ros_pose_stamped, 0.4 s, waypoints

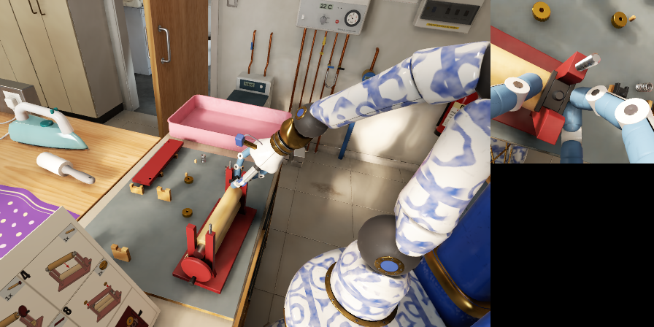R 331 -259 144, 55 -22 -81, -39 -92 -2, 18, tips 0 -36 146, 7 3 146, -7 3 147. Base. Camera 390 320 621, -9 -80 -60, -100 6 8
pose: {position: {x: 0.3308, y: -0.2592, z: 0.1442}, orientation: {x: 0.932, y: -0.193, z: 0.303, w: 0.053}}
gripper: {position: 0.0180}
thumb: {thumb_x: 0.0000, thumb_y: -0.0362, thumb_z: 0.1459}
index: {index_x: 0.0070, index_y: 0.0030, index_z: 0.1464}
middle: {middle_x: -0.0066, middle_y: 0.0031, middle_z: 0.1466}
base: {forward: 0.0000, left: 0.0000, turn_left: 0.000}

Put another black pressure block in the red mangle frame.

pose: {position: {x: 0.3309, y: -0.2589, z: 0.1444}, orientation: {x: 0.932, y: -0.193, z: 0.304, w: 0.053}}
gripper: {position: 0.0267}
thumb: {thumb_x: 0.0000, thumb_y: -0.0414, thumb_z: 0.1465}
index: {index_x: 0.0100, index_y: 0.0060, index_z: 0.1464}
middle: {middle_x: -0.0096, middle_y: 0.0061, middle_z: 0.1465}
